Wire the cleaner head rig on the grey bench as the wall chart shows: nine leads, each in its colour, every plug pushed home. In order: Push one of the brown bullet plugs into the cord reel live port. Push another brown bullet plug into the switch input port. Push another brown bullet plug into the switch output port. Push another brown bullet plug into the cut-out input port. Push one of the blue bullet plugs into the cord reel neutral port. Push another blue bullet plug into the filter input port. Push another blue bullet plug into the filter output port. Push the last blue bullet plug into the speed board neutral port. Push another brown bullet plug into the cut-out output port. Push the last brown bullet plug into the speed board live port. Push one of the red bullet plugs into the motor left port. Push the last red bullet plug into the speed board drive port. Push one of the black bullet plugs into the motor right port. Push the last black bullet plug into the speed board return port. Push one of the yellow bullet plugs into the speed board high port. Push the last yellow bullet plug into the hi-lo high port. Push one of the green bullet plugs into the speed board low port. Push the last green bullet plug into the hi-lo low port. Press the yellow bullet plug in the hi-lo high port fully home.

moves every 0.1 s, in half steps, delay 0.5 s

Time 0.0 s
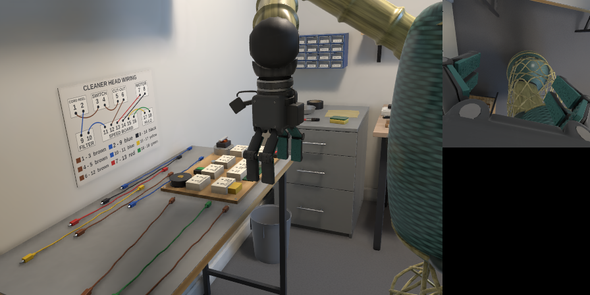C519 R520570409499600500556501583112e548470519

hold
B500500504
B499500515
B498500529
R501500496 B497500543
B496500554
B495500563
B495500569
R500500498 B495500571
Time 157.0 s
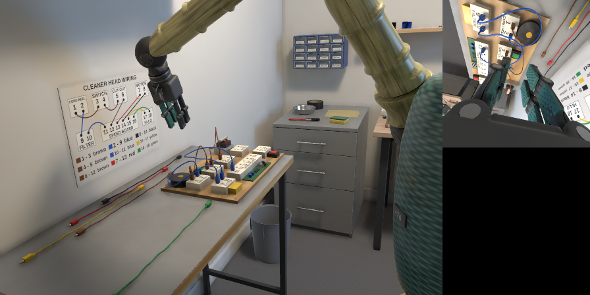C519 R460569525518591537411500545030e548468456

R453500569528502485500
R452508575532502483500
R456528570535502483500
R461550556536500482500
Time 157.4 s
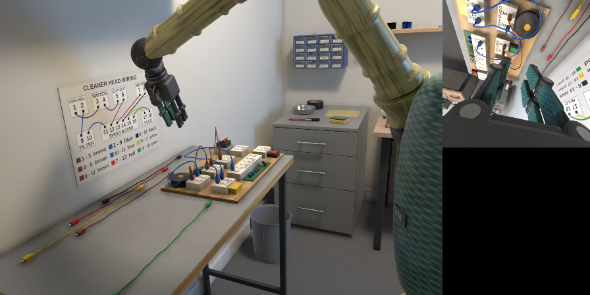C519 R456569532523587545411500546030e541473455

R473572534536500482500
R482588513535502483500e437598483
R490596500533502481500e449586497
R495600496532500483500e452586497
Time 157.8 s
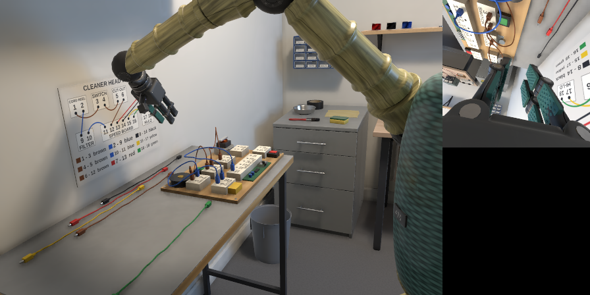C519 R446571548534571561412501548030e524490455

R498598497527500486500e460580502
R499588496519500489500e468568510
R505576504513500494500e475556510
R506564508
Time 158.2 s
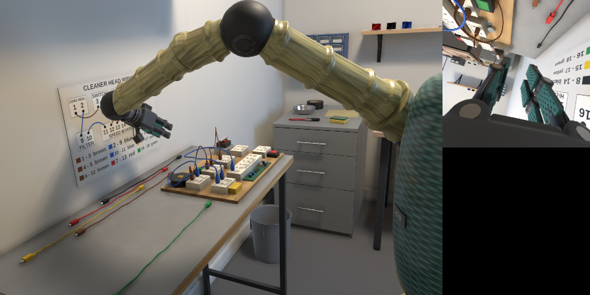C519 R441589552544548576413500550030e510511453

R506546508502500499500
R506532508
R503516505
hold
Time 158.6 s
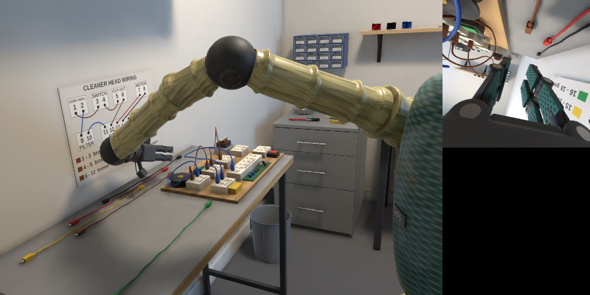C519 R441609552547532582413500550030e502526454

hold
hold
hold
R502512499500504500493
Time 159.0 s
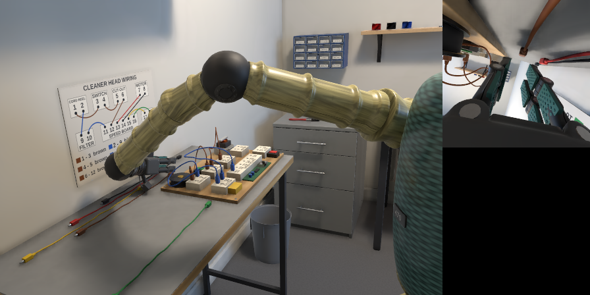C519 R442617554548531582413500550030e500531455

R502522499500506500500
R500526500500504500500
R500520500500504500500
hold
